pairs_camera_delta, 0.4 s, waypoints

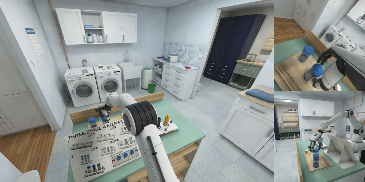R -279 238 932, -1 88 47, -66 -36 66, 68, tips 21 22 177, 34 110 178, 9 111 178, -14 58 94, -31 56 84. Base. Camera 1644, 0 -88 -48

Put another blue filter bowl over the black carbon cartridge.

position x=+0 y=+0 z=+0 grip=-16 thumb thumb_x=+0 thumb_y=+8 thumb_z=+0 index index_x=+0 index_y=-10 index_z=+0 middle middle_x=+0 middle_y=-9 middle_z=+0 ring ring_x=+0 ring_y=+0 ring_z=+0 little little_x=+0 little_y=+1 little_z=-1
